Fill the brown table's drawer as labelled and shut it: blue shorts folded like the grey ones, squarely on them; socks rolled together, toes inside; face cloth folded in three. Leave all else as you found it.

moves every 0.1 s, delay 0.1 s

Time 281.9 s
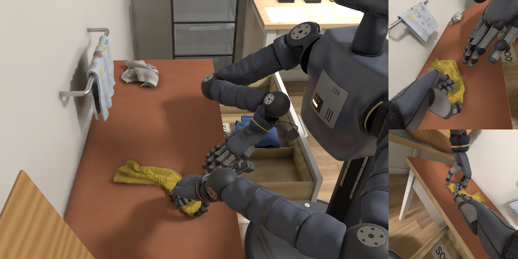C539 R535694444494600497412493453030t555604574i527644597m504653602r482645597l460623585e520673523 L503695413497600504563505423035t515478624i521428625m504428625r488427621l472425609e573631336

Lt500497500i500503500m500504500r500504500l500505500
Li500504500l500506500
Lt500497500m500505500r500504500l500506500
Lt500497500i500504500m500505500r500504500l500505500
L500500500i500504500m500505500r500504500l500505500
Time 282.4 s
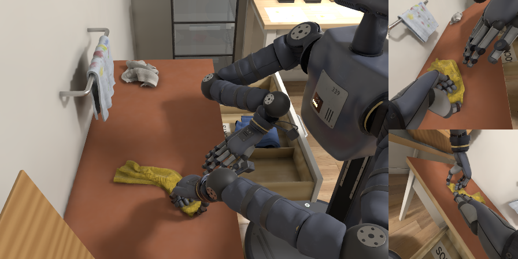C539 R535694444494600497412493453030t555604574i527644597m504653602r482645597l460623585e520673523 L503695413497600504563505423028t515475624i521432625m504433625r488431621l472431609e573631336

Lt500497500i500504500m500505500r500504500l500505500
Li500504500m500505500r500504500l500505500
Lt500497500i500504500m500505500r500504500l500504500
Li500504500m500505500r500504500l500504500
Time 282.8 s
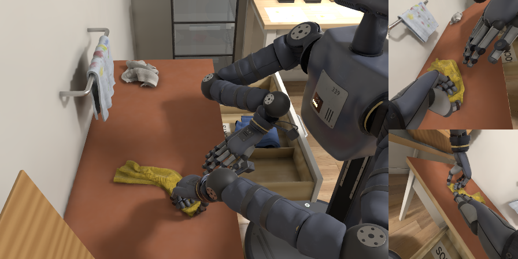C539 R535694444494600497412493453030t555604574i527644597m504653602r482645597l460623585e520673523 L503695413497600504563505423020t515472624i521436625m504439625r488436621l472437609e573631336

Lt500497500i500504500m500505500r500504500l501504500
Lt500497500i500504500m500505500r500504500l501504500
Lt500496500i500504500m500505500r500504500l500504500
Li500504500m500505500r500504500l500504500
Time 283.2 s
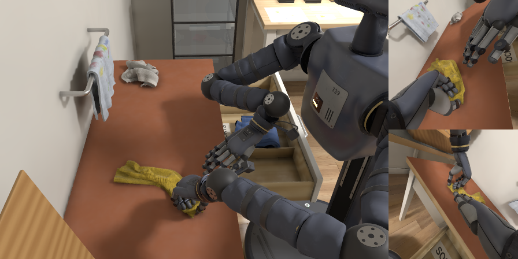C539 R535694444494600497412493453030t555604574i527644597m504653602r482645597l460623585e520673523 L503695413497600504563505423011t516469624i521441625m504445625r488441621l473442609e573631336

L500501500t499496500i500504500m500505500r500505500l500504500
Lt499496500i500505500m500505500r500505500l500504500
L500501500i500505500m500505499r500505500l500504500
Lt500496501i500505500m500504500r500505500l500504500
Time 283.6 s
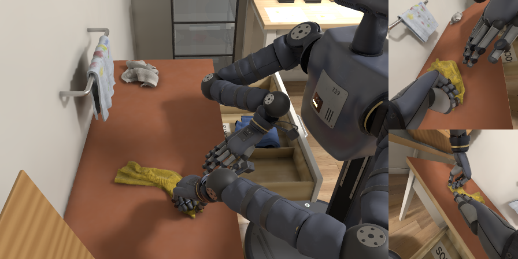C539 R535694444494600497412493453030t555604574i527644597m504653602r482645597l460623585e520673523 L503696413497600504563505423001t515465624i521446625m504450626r488447621l472447609e573631336

L500502500t500496501i500505500r500505500l500504500
Lt500495500i500505499r500504500
Lt500492499
Lt501488497i500505498m500503498
